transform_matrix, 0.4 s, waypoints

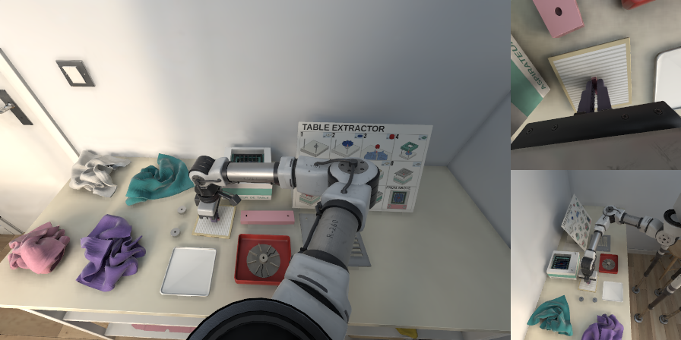R 665 155 21, 0 0 -100, -100 7 0, 7. Base. Head 2 46. Camera 251 3 678, 70 3 -72, 4 -100 0
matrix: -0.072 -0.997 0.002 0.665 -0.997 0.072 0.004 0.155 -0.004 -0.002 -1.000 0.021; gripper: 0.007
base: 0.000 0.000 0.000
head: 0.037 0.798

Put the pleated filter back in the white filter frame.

matrix: -0.034 -0.999 -0.001 0.691 -0.999 0.034 -0.002 0.141 0.002 0.001 -1.000 0.161; gripper: 0.000
head: 0.036 0.797
